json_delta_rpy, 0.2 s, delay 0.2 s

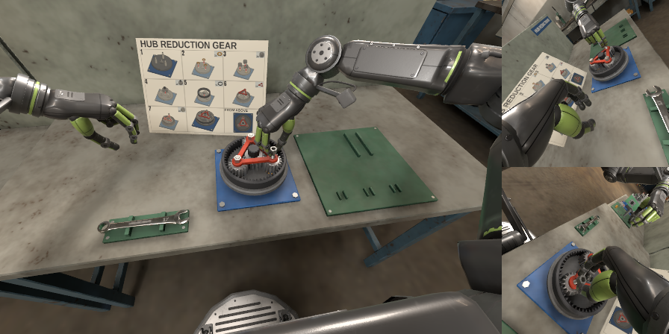R 452 -125 121, 0 0 -100, -23 97 0, 10, tips 15 33 125, 24 59 126, 6 56 125, -10 43 56, -22 42 51. L 479 222 170, 6 -17 -98, -34 93 -18, 26, tips 15 -27 124, 23 -67 126, 6 -67 125, -10 -40 66, -21 -39 59. Base. Head -9 50. Camera 99 -11 485, 63 -10 -77, -16 -99 0

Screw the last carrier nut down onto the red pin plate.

{"right": {"position": {"x": -0.2, "y": -0.6, "z": -0.9}, "rotation": {"roll": 2.0, "pitch": -2.6, "yaw": 2.5}, "grip": 0.00}}
